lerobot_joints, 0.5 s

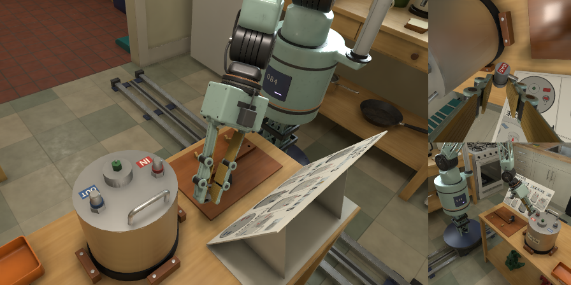R joints -19 40 129 -10 -27 134, 765 283 144, 54 27 -79, -83 33 -46, 30. Torso joints 148. Camera 1094 581 720, -54 -49 -69, -73 68 9
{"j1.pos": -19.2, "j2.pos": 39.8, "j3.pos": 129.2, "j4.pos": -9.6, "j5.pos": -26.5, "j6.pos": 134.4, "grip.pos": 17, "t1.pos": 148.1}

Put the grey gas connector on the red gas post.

{"j1.pos": -22.0, "j2.pos": 34.1, "j3.pos": 114.2, "j4.pos": -10.1, "j5.pos": 14.9, "j6.pos": 113.7, "grip.pos": 0, "t1.pos": 148.0}
